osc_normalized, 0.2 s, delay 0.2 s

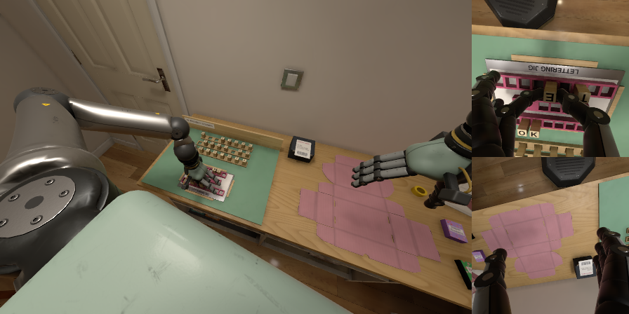R 437 -212 376, 0 0 -100, 0 100 0, 126, tips 0 -75 145, 23 74 147, 0 74 147, -23 74 147. L 348 338 63, 1 -6 -100, -14 99 -6, 13, tips 0 16 145, 23 -78 145, 0 -15 147, -23 -79 145. Base. Head 28 53. Camera 120 36 712, 53 28 -80, 47 -88 0

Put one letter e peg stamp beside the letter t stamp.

[0.000, 0.000, 0.000, 0.000, 0.000, 0.000, -1.00, 0.000, 0.000, 0.000, 0.000, 0.000, 0.000, 0.000, 0.000, 0.000, 0.000, 0.000, 0.000, 0.000, 0.000, 0.000, 0.000, 0.000, 0.000, 0.73, 0.000, 0.007, 0.001, 0.000, 0.000, 0.000, 0.000, -0.006, 0.004, 0.000, 0.000, 0.000, 0.000, 0.000, 0.000, 0.000, 0.000]
